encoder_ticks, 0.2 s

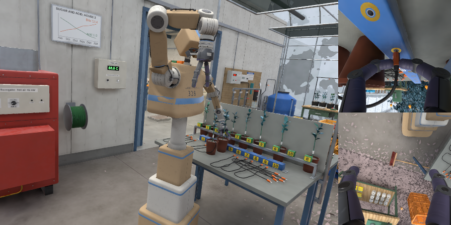R joints -4 147 32 109 -83 60 42, 275 -364 582, 0 0 -100, 0 100 0, 126, tips 0 -74 146, 0 74 147. L joints -21 72 -46 51 2 50 -42, 162 604 70, 44 -39 -81, 60 80 -6, 7, tips 0 15 130, 0 -9 132. Torso joints 678. Base. Camera 648 -1255 625, -49 85 -18, 85 52 9
1998,3718,2412,3286,1099,2725,2529,126,0,-74,146,0,74,147,1811,2872,1521,2623,2076,2619,1573,7,0,15,130,0,-9,132,678,0,0,2048

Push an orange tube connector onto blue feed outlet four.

1997,3718,2412,3285,1099,2726,2529,126,0,-74,146,0,74,147,1823,2863,1513,2612,2071,2622,1566,0,0,-8,112,0,26,98,678,0,0,2048
